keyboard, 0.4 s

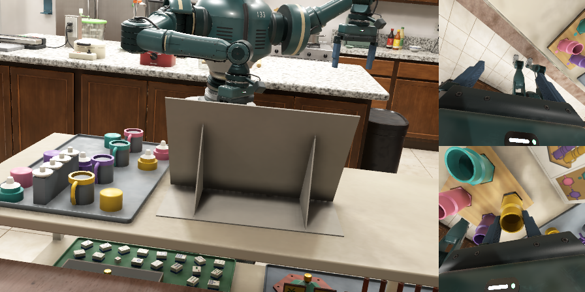R 66 357 1343, -1 100 0, -59 0 -80, 43. L 430 184 1576, 0 100 0, -96 0 -29, 110. Base. Camera 494, 2 29 96, 100 -8 0

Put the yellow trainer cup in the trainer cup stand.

R> f10 x10
